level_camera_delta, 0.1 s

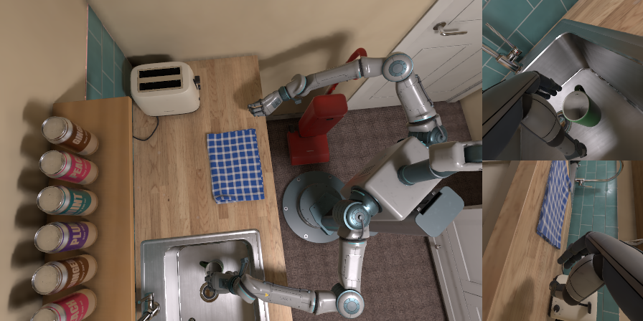R 64 1117 495, -72 63 29, -45 -11 -89, 33, tips 15 24 122, 21 71 123, 4 71 123, -13 71 119, -28 74 108. L -79 1195 -215, 0 100 0, 100 0 3, 93, tips 15 10 122, 21 -103 119, 4 -105 123, -13 -106 119, -28 -102 98. Camera 1358, 0 98 22, 100 0 0

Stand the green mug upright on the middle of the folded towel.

R500500500500500500501t500499500m500500500r500499500l500500500 L488504501500482500500t500500500i500500500m500501500r500500500l500500500
